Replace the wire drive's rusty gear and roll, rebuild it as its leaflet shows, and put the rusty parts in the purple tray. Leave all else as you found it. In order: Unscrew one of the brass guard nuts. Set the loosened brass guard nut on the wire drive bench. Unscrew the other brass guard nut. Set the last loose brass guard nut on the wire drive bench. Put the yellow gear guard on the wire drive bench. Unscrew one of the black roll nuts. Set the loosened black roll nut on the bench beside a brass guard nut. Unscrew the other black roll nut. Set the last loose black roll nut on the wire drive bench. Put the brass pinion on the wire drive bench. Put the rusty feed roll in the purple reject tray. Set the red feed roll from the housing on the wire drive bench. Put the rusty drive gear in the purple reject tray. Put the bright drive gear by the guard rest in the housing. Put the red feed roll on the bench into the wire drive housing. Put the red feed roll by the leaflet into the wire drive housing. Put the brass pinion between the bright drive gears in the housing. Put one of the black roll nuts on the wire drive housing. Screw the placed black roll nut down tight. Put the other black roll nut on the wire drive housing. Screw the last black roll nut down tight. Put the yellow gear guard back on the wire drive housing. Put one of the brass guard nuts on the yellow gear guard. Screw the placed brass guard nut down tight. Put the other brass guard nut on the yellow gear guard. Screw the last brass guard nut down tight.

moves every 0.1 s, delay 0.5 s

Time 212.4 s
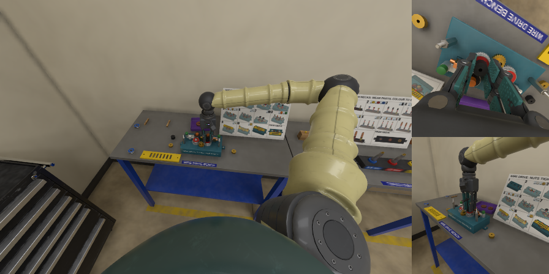C545 R502647403500600500401500514025e616563374 E465545

R500499498500549500515
R500498499500531500511
R500499499499508500500
R499500499499482500500
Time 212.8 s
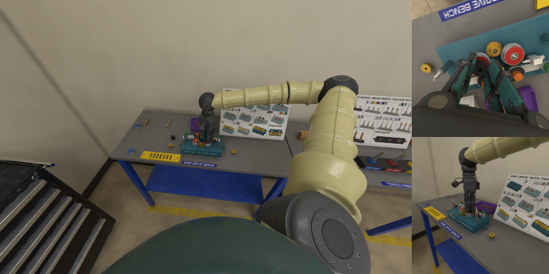C545 R502648403500600500438500578025e616563374 E465545

R499500499500461500500e498502501
R499499499500450500500
R500500499500448500500
R500499500500448500500e500500500
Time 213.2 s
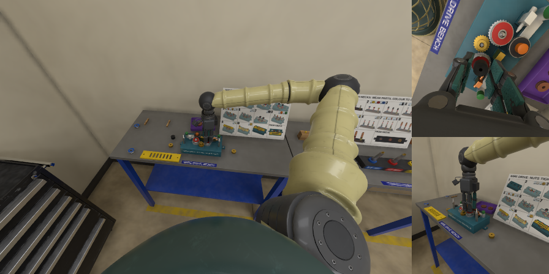C545 R502646403500600500489500599037e616563374 E465545

R499499500500448500500
R499500500500447500500
R499499500500448501500e502502499
R500500499500448500500
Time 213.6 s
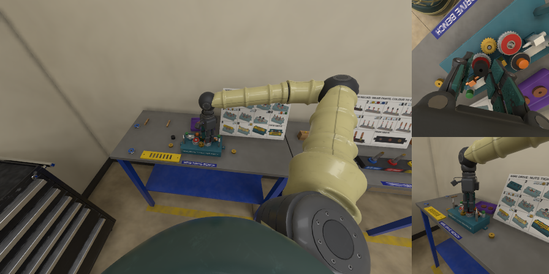C545 R502647402500600500436500577036e616563375 E465545

R501500499500448500500
R499499500500448500500e501499500
R499500499500448500500
R500500499500449500500
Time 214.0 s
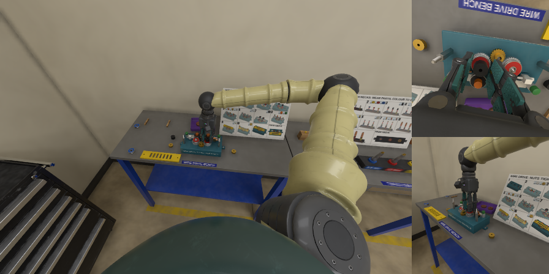C545 R502647403500600500400500509036e616563374 E465545

R500499500500448500500e500501500
R500499499500448500500
R499500499500448500500
R499499500500448500500e501502500
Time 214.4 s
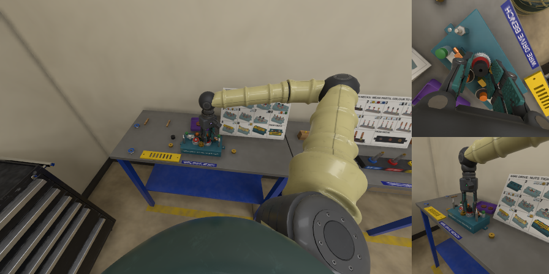C545 R502647403500600500423500436036e616563375 E465545

R499499500500448500500
R500500500499448500500
R500500499500448500500
R499499499500448501500e501500499
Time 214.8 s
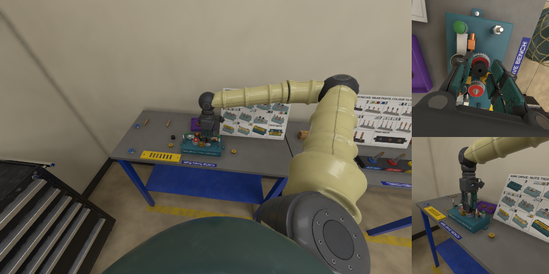C545 R502647403500600500491500400036e616563375 E465545

R499499499500448501500
R500500500500449500482e501503500
R500500500500462500500
R500500499500482500500
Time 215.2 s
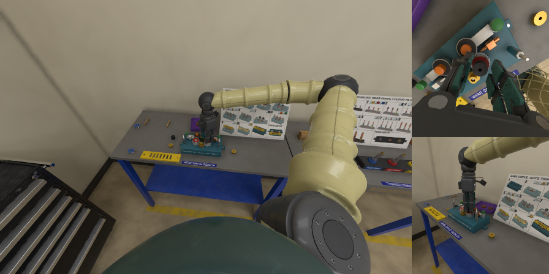C545 R502647403501600500564499423036e615563375 E465545

R500500499500509500500
R500500499500534500500
R500500499500548500500
R500500499500551499500e501502500
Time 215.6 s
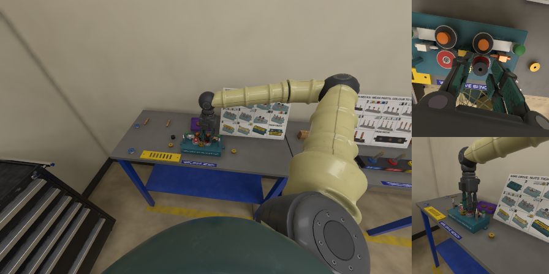C545 R502647403500600500599500488028e616564375 E465545

R500500499500551499500
R500500499500551500500
R500500499500551500500
R500500499500551499500e501502500
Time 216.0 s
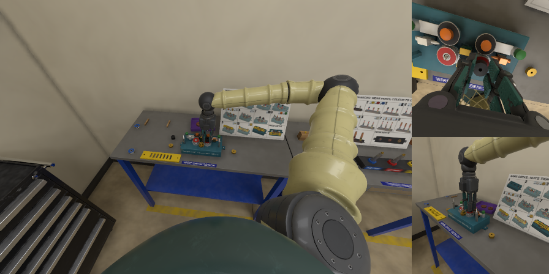C545 R502647403500600500594500465024e616563375 E465545

R500500499500551499500
R500500499500550499500
R500500499500550499500
R500500499500551500500
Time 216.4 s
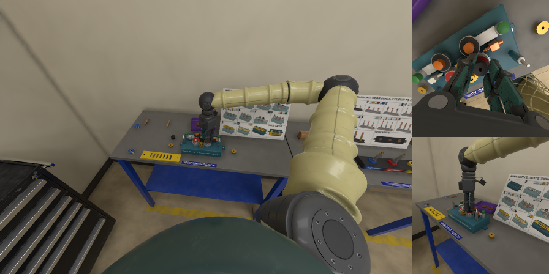C545 R502647403499600500543500410024e616563374 E465545

R500500499500551500500e500503500
R500500499500550499500
R500500499500550499500
R500500499500550499500
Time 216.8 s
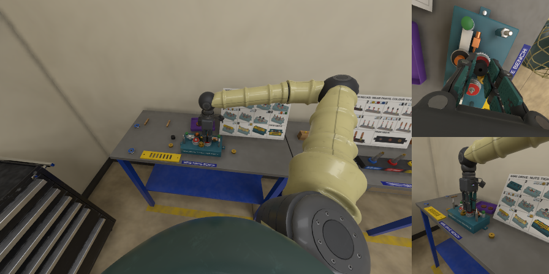C545 R502647403500600500469500405024e616563375 E465545

R500500499500551499500e501503500
R500500499500551499500
R500499499500550499500
R500499499500550499500
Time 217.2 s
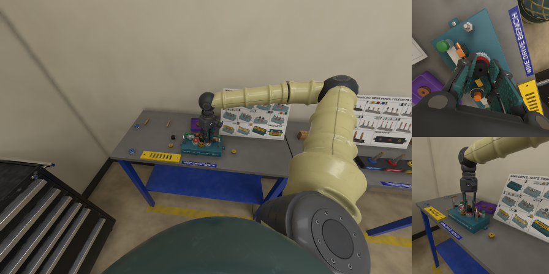C545 R502647403500600500412500453024e616564374 E465545

R500499499500551499500
R500499499500550500500e499501500
R500499499500550500500
R500499499500550499500e499502501
